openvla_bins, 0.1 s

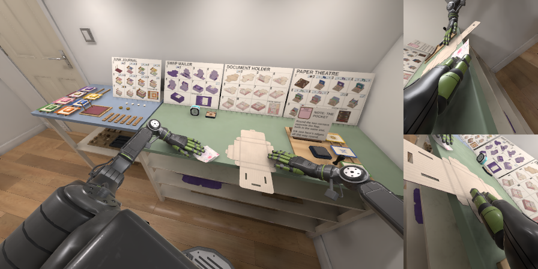R 379 180 621, -19 55 82, -62 -71 33, 25, tips 56 104 74, 27 142 99, 3 146 110, -17 145 97, -40 123 85. L -85 113 717, 32 75 58, -91 7 41, 30, tips 55 -104 75, 26 -144 96, 3 -155 101, -18 -145 98, -40 -123 85. Base. Head 31 42. Camera 1319, 0 -74 -67

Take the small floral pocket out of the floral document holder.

129 118 115 126 133 131 66 128 128 128 129 128 127 128 131 126 128 128 128 128 128 128 126 127 129 128 132 132 40 128 128 128 128 128 128 128 128 128 128 128 128 128 128 128 128 128 128 128 128
